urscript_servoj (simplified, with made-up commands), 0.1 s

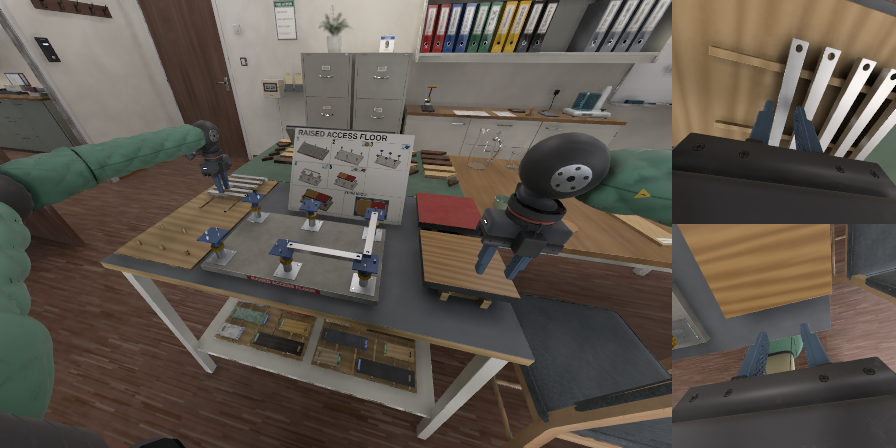R joints 101 62 -87 139 -77 94 -100, 499 -220 123, 0 0 -100, -3 -100 0, 42. L joints 95 64 -96 78 92 -89 -77, 841 630 30, 0 0 -100, 100 -2 0, 27. Torso joints 519. Base. Camera 146 20 453, 78 17 -60, 21 -98 0
right: servoj([1.7667, 1.0767, -1.5125, 2.4322, -1.3439, 1.6443, -1.7420])
right: rq_move(158)
left: servoj([1.6611, 1.1194, -1.6714, 1.3651, 1.6106, -1.5503, -1.3519])
left: rq_move(192)
set_torso([0.519])
set_base([0.000, 0.000, 0.0000])

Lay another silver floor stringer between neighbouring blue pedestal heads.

right: servoj([1.7679, 1.0761, -1.5118, 2.4313, -1.3419, 1.6453, -1.7419])
left: servoj([1.6612, 1.1190, -1.7037, 1.3664, 1.6167, -1.5175, -1.3533])
set_torso([0.518])
set_base([0.000, 0.000, 0.0001])
